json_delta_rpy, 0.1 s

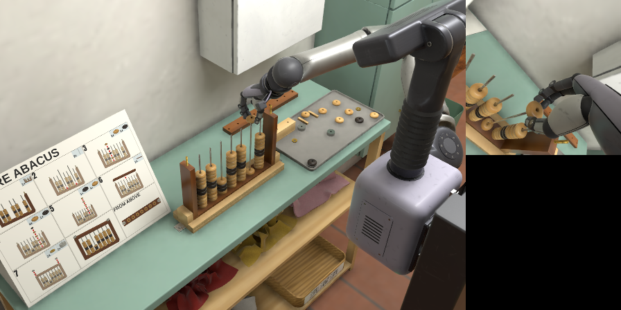R 506 -58 224, 0 0 -100, 100 0 0, 22, tips 13 22 105, 20 56 106, 6 56 105, -9 35 50. Base. Camera -266 753 1086, 54 -52 -66, -69 -72 0

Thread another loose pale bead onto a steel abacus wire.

{"arm": {"position": {"x": -0.3, "y": 0.0, "z": -3.2}, "grip": 0.09, "thumb": {"thumb_x": -0.3, "thumb_y": 1.5, "thumb_z": -0.1}}}
